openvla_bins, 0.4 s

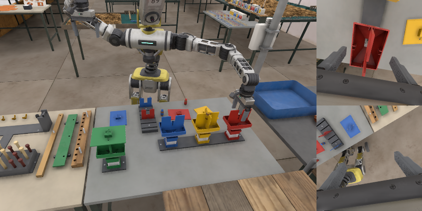R -388 -388 1025, -3 79 61, -99 -9 8, 110. L 443 39 1038, -2 79 61, -14 -61 78, 100. Base. Camera 1651, 3 -79 -61

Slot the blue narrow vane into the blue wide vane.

128 128 128 128 128 128 255 86 78 115 128 153 149 233 128 128 128
